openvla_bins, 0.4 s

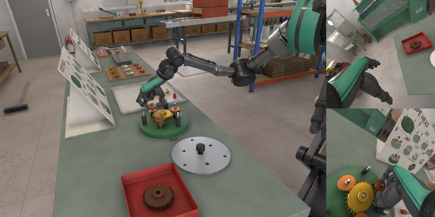R -43 -4 908, 10 87 49, -99 6 10, 20, tips 16 23 107, 17 70 107, 6 45 63, -10 43 56, -22 42 51. L 291 12 388, 6 89 46, 77 -33 54, 96, tips 15 12 123, 21 -106 124, 4 -106 125, -13 -107 122, -28 -104 102. Camera 468, -6 -89 -46

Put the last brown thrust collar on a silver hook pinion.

128 135 132 128 128 128 14 127 122 130 127 133 130 128 128 128 128 128 128 128 128 128 128 128 128 128 128 128 255 128 128 128 128 128 128 128 128 128 128 128 128 128 128 128
